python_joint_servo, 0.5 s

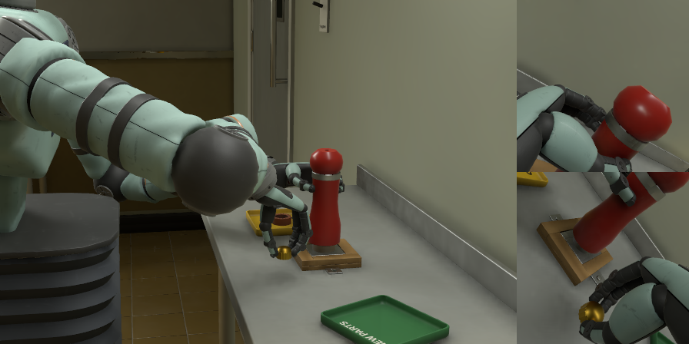R joints 62 55 -70 128 58 -91 104, 438 -108 52, 0 0 -100, 97 23 0, 18, tips 13 23 104, 20 53 105, 6 53 105. L joints 26 20 -32 106 17 -28 110, 525 -20 126, 25 -96 -11, -97 -25 0, 37, tips 13 -13 104, 19 -63 106, 5 -63 105. Torso joints 227. Base. Camera 206 -1168 428, 17 96 -23, 98 -18 0
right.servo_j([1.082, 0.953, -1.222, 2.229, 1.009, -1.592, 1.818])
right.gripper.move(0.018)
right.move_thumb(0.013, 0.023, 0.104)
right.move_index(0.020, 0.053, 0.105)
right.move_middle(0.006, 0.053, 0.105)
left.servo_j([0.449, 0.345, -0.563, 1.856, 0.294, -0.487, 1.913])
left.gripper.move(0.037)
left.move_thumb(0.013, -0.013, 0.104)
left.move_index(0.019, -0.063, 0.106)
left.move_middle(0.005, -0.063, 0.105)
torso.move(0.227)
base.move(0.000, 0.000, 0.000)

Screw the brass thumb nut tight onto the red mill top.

right.servo_j([1.217, 1.119, -1.138, 2.279, 1.254, -1.318, 1.328])
right.gripper.move(0.002)
right.move_thumb(0.015, 0.039, 0.100)
right.move_index(0.019, 0.046, 0.103)
right.move_middle(0.005, 0.045, 0.102)
left.servo_j([0.441, 0.341, -0.568, 1.833, 0.281, -0.456, 1.901])
left.gripper.move(0.022)
left.move_thumb(0.013, -0.030, 0.100)
left.move_index(0.019, -0.055, 0.104)
left.move_middle(0.005, -0.055, 0.103)
